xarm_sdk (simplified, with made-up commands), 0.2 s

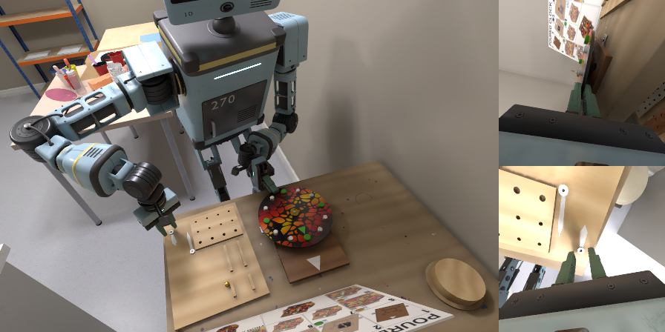R 353 -393 38, 0 0 -100, 29 -96 0, 25. L 413 -47 34, 100 -8 0, 0 -1 -100, 6. Base. Camera 873 -361 685, -65 33 -69, 51 85 -8
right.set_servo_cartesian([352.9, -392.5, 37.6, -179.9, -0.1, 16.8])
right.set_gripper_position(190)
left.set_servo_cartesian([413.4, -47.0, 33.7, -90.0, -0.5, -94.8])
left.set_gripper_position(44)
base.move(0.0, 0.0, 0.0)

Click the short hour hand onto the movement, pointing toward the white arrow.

right.set_servo_cartesian([353.1, -391.5, 31.5, -179.9, -0.1, 17.3])
right.set_gripper_position(194)
left.set_servo_cartesian([413.3, -47.0, 32.8, -90.2, -0.8, -94.8])
left.set_gripper_position(0)
base.move(-0.1, 0.0, 0.0)
